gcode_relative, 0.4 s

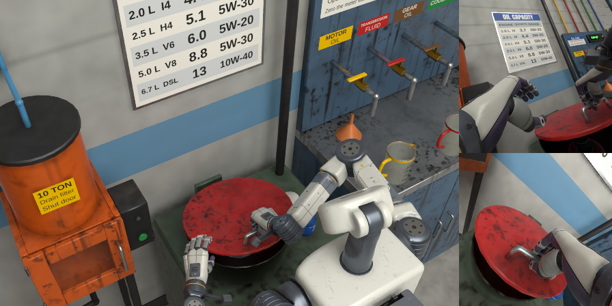R 468 15 991, 23 -1 -97, 97 1 23, 1, tips 16 34 124, 21 51 125, 4 50 125, -12 54 121, -27 52 109. L 430 215 1074, 59 -63 -51, -56 14 -82, 47, tips 15 -16 124, 21 -77 126, 4 -78 125, -12 -78 122, -27 -80 109. Camera -423 619 2435, 62 -35 -71, -50 -86 -1

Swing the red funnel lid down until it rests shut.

T1 G91 G1 X-9.8 Y0.0 Z-40.8 A-0.2 B-3.8 C-0.4 S0.0
T2 G91 G1 X-4.8 Y7.7 Z3.7 A0.0 B0.0 C0.0 S46.9
